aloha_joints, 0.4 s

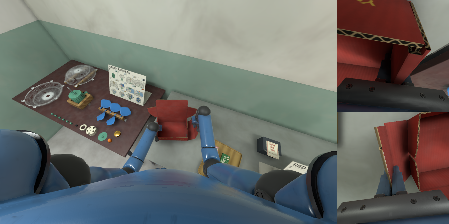R joints -4 8 92 1 -97 2, 496 -185 105, 4 2 -100, -3 100 2, 6. L joints -16 -2 86 -7 -61 20, 493 125 24, 40 0 -91, -3 100 -2, 13. Torso joints 777. Base. Camera 99 4 911, 54 4 -84, 7 -100 0
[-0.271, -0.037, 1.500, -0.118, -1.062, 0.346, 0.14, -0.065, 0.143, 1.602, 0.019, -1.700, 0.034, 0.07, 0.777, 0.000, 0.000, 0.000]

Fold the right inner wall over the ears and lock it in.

[-0.277, -0.033, 1.484, -0.139, -1.061, 0.364, 0.00, -0.326, 0.192, 1.583, -0.252, -1.790, 0.224, 0.00, 0.777, 0.000, 0.000, 0.000]
